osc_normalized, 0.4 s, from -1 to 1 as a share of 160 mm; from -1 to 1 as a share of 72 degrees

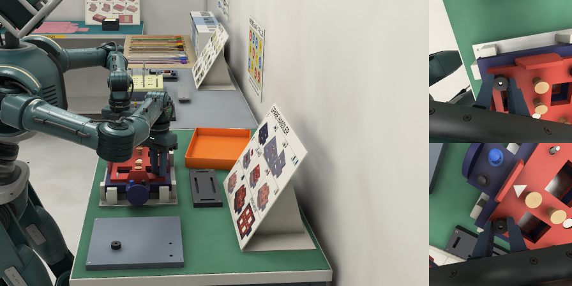R 428 -73 74, 0 -1 -100, -71 70 -1, 22. L 308 155 74, 0 -1 -100, 93 -38 0, 22. Base. Camera 427 -1732 763, 9 94 -34, 100 -9 2

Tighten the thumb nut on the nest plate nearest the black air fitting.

[0.000, 0.000, -0.004, 0.003, -0.005, -0.630, 0.99, -0.002, 0.001, -0.001, 0.004, -0.004, -0.621, 0.99, 0.000, 0.000, 0.000]
